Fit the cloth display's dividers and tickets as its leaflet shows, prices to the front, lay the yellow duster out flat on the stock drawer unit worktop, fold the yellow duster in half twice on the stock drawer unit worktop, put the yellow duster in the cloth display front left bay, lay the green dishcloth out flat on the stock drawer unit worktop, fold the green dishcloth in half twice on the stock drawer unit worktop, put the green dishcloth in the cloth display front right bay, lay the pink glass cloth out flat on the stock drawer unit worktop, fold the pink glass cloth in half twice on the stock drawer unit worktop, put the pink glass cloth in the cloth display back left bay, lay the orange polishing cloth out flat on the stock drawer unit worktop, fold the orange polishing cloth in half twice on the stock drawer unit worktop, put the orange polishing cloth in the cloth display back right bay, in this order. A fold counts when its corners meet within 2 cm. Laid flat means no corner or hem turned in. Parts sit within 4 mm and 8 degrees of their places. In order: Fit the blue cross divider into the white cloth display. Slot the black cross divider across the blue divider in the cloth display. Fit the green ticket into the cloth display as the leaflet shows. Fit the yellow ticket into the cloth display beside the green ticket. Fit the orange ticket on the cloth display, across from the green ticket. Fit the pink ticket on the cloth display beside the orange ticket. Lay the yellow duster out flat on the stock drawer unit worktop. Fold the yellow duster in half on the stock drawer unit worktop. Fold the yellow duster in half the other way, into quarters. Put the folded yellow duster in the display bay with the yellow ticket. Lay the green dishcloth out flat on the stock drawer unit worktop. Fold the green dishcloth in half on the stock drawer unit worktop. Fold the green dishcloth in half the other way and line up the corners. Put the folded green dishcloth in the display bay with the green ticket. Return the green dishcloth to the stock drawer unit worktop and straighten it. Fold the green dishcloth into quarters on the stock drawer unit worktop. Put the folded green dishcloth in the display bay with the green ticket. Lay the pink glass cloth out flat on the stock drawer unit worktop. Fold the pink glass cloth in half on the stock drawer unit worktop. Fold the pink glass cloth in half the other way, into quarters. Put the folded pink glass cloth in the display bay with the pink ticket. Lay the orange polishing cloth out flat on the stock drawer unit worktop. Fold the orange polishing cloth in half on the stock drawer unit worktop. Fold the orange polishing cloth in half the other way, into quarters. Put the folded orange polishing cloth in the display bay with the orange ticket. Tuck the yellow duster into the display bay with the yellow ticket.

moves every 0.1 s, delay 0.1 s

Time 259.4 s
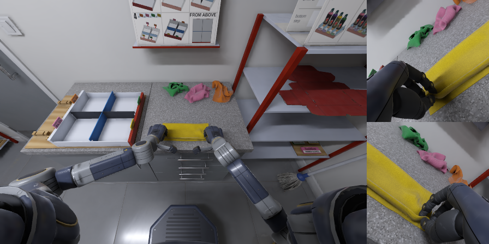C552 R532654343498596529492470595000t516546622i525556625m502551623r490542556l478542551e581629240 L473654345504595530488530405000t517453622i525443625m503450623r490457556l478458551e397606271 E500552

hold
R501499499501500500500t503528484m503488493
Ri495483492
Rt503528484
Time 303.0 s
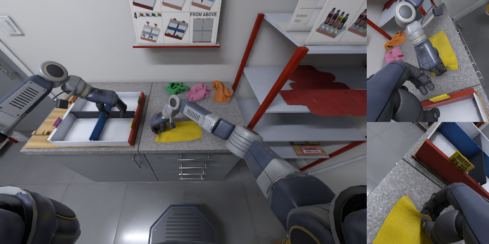C552 R468655354503600500400503499000t517546620i522559624m505554622r490540558l479540552e552600307 L426613346500600500404500473030t515476624i524431626m506431625r490460566l479461560e379568270 E500552

Rt502523488m500488494r500501499l500501499
Rt501524487i496482493m497487493
Ri496481493r499501499
Rm499487493r499501499
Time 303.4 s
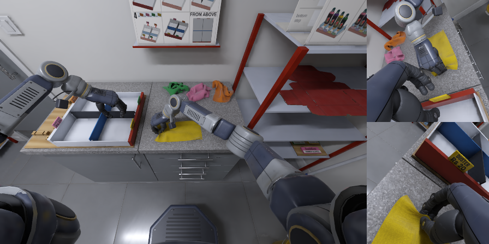C552 R468655354503600501400503500000t518547620i524558625m503551622r490541557l478541551e552600307 L426613346500600500404500473030t515476624i524431626m506431625r490460566l479461560e379568269 E500552

Rt502524487m503493496r499502499
Rm503492496
Rt502525486
R503506497i493481492m499489494
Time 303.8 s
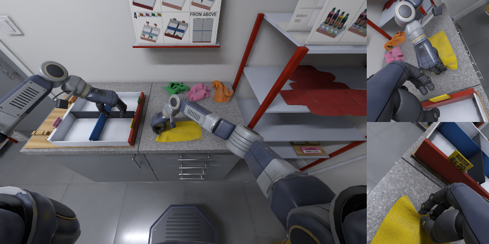C552 R469655354503600501400503500000t520547621i527557625m508550622r490543556l478542551e552600307 L426613346500600500404500473030t515476624i524431626m506431625r490460566l479461560e379568269 E500552

Rt500526486
Ri494479491
hold
Rt503526485
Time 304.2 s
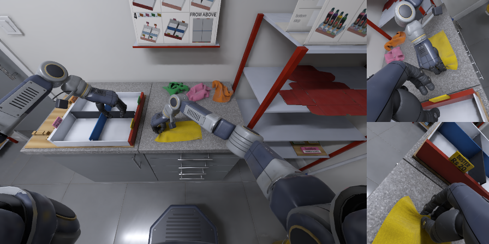C552 R469655354503600500400503499000t516547621i519559626m503548621r490543556l478542551e551600307 L426612347500600500404500473030t515476624i524431626m506431625r490460566l479461560e379568270 E500552

hold
hold
R506501500500500499500
R510495501500500500500
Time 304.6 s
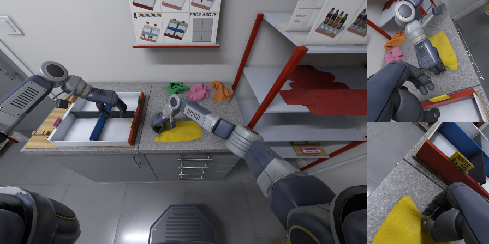C552 R468655354503600500400503499000t516547621i518559626m503548621r490543556l478542551e551600307 L426613347500600500404500473030t515476624i524431626m506431625r490460566l479461560e379568270 E500552

R513487500500500502500
R516479499500500503500
R519478499
R521480500500500502500
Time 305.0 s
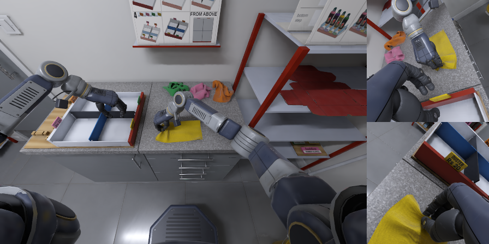C552 R475649354501600500400501499000t517548621i517560626m503548621r490543556l478542551e559600306 L426613346500600500404500473030t515476624i524431626m506431625r490460566l479461560e379568269 E500552

R522481501
R522482501499499502500
R521482501e516495499
R521483500500500502500e516495499
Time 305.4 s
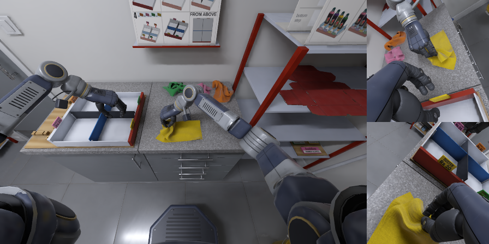C552 R484641355498600499400498498000t517548621i517560626m503548621r490543556l478542551e566600305 L426613346500600500404500473030t515476624i524431626m506431625r490460566l479461560e379568269 E500552

R523485500500500502500
R524488500500500502500
R520492500
R514496500500500501500
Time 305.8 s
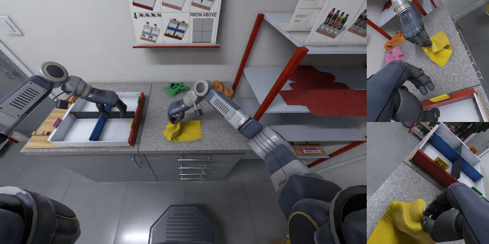C552 R493635355495600500400495499000t517548621i517560626m503548621r490543556l478542551e573600303 L426613346500600500404500473030t515476624i524431626m506431625r490460566l479461560e379568269 E500552

R507499500
hold
R501499499
hold
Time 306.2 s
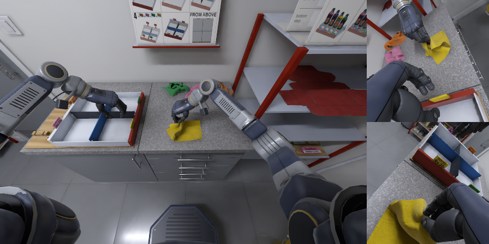C552 R495635356495600500400495499000t517548621i517560626m503548621r490543556l478542551e574600303 L426613346500600500404500473030t515476624i524431626m506431625r490460566l479461560e379568269 E500552

hold
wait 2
R502500499
hold
hold
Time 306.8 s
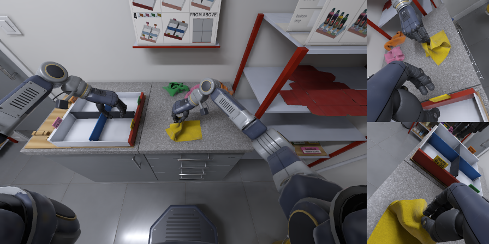C552 R496635356495600500400495499000t517548621i517560626m503548621r490543556l478542551e574600303 L426613346500600500404500473030t515476624i524431626m506431625r490460566l479461560e379568269 E500552

hold
R495499498
R489498497
R484497497500500499500
